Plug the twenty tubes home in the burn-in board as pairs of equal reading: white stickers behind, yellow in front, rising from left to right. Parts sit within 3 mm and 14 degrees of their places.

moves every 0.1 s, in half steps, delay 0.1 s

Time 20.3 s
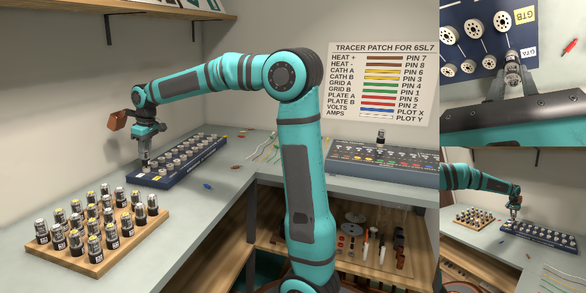C519 R428604529487599507463501407028

R497504497
hold
R503500497
hold
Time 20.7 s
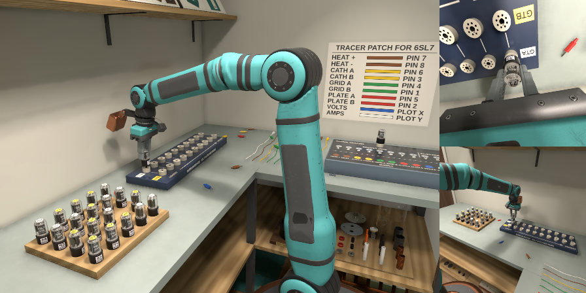C519 R427604529487599506463501407028

R503502497
R503504497
hold
R503506497
R500506497497500500500
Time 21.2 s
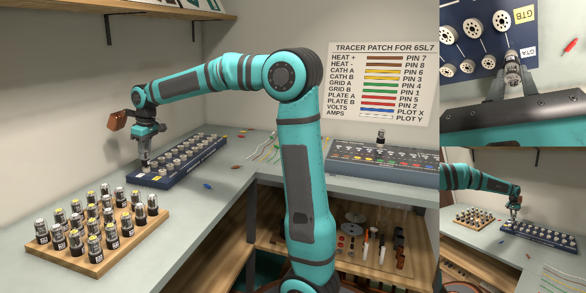C519 R427604529486599506463501407028

R500508497497500503500
hold
R500510497498500504500
R499512498
